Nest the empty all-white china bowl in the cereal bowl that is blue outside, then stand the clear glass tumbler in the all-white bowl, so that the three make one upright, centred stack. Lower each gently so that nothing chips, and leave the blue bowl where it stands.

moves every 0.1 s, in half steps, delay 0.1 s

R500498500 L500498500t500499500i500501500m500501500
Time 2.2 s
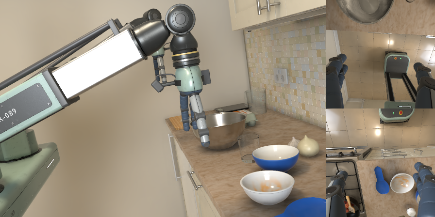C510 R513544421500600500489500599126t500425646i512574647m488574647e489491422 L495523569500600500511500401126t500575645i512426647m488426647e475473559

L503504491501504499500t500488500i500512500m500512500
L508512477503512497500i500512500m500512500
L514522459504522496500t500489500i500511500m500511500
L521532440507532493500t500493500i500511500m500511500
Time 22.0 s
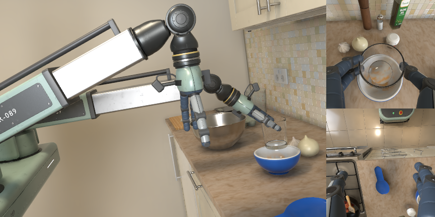C510 R513544421500600500489500599126t500425646i512574647m488574647e489491422 L580570503573568498497500400070t500546645i512459646m488459646e510528505

L500536500
L500560500
L499570499
L499564499
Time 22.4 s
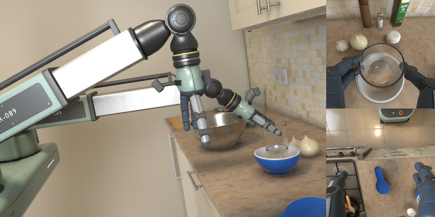C510 R513544421500600500489500599126t500425646i512574647m488574647e489491422 L580575503573568498497500400070t500546645i512459646m488459646e510533505

L497552500
L497534500
L497524500
hold
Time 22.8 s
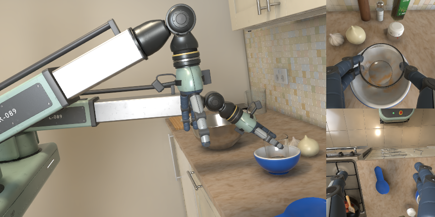C510 R513544421500600500489500599126t500425646i512574647m488574647e489491422 L580586503573568498497500400070t500546645i512459646m488459646e510542505

hold
hold
L500500500t500489499i500509499m500509499
Lt500501500i500500501m500501500
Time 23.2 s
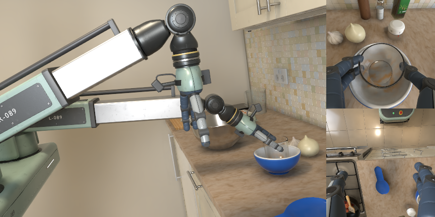C510 R513544421500600500489500599126t500425646i512574647m488574647e489491422 L580587503573568498497500400070t500546645i512459646m488459646e510543505

Lt500502500i500498500m500498500
Lt500504500i500496500m500496500
Lt500508500i500490499m500489500
Li500491500m500489500
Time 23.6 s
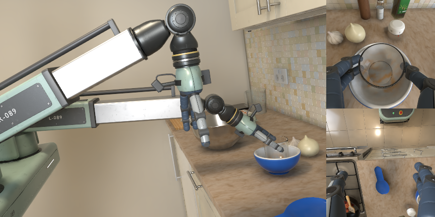C510 R513544421500600500489500599126t500425646i512574647m488574647e489491422 L580587503573568498497500400077t500550645i512455647m488456646e510543505

Lt500504500i500494500m500493500
Lt500499500m500498500
hold
Lt500498500
L499488501t500510500i500489500m500490500
L499472501t500511500i500488500m500488500
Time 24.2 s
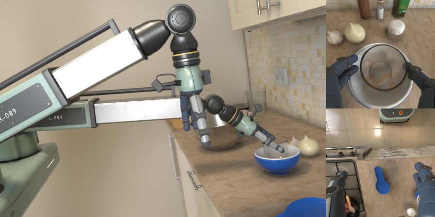C510 R513544421500600500489500599126t500425646i512574647m488574647e489491422 L580587503573568498497500400089t500554645i512448647m488447647e510543505

L499448501
L499428501t500504500m500496500
L489416509t500505500i500495500m500496500
L477414522t500504500i500496500
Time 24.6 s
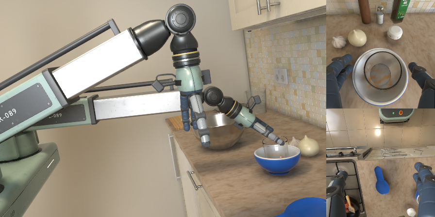C510 R513544421500600500489500599126t500425646i512574647m488574647e489491422 L580579503573568498497500400111t500565645i512437647m488436647e510537505

L460418536
L446422551
L439428555
L439434555
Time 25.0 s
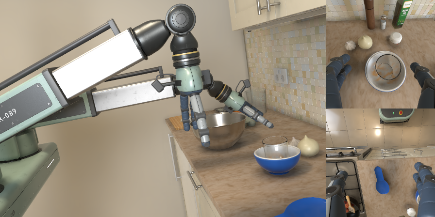C510 R513544421500600500489500599126t500425646i512574647m488574647e489491422 L573565509573568498497500400118t500568645i512433647m488433647e504526509

L449444548
L459456538
L472470526
hold
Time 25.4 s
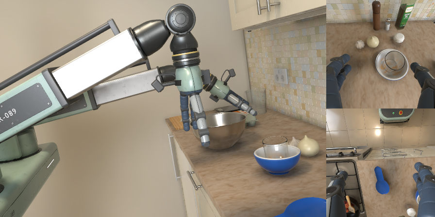C510 R513544421500600500489500599126t500425646i512574647m488574647e489491422 L565557517573568498497500400118t500568645i512433647m488433647e495517516

hold
L499496501
hold
hold
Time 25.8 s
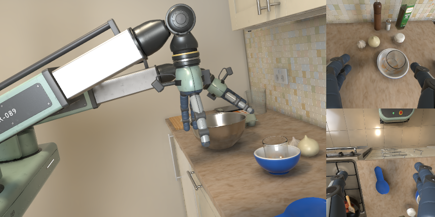C510 R513544421500600500489500599126t500425646i512574647m488574647e489491422 L563555518573568498497500400118t500568645i512433647m488433647e494516518

hold
hold
hold
hold
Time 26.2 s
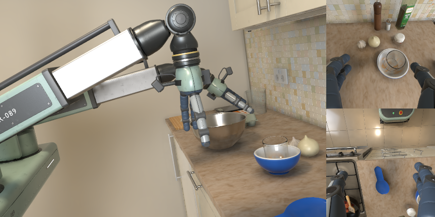C510 R513544421500600500489500599126t500425646i512574647m488574647e489491422 L563555518573568498497500400118t500568645i512433647m488433647e494516518

hold
hold
hold
hold
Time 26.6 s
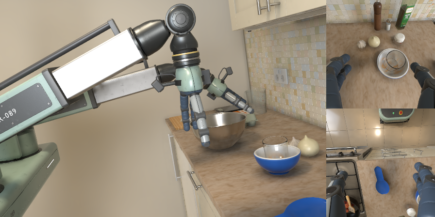C510 R513544421500600500489500599126t500425646i512574647m488574647e489491422 L563555518573568498497500400118t500568645i512433647m488433647e494516518

done
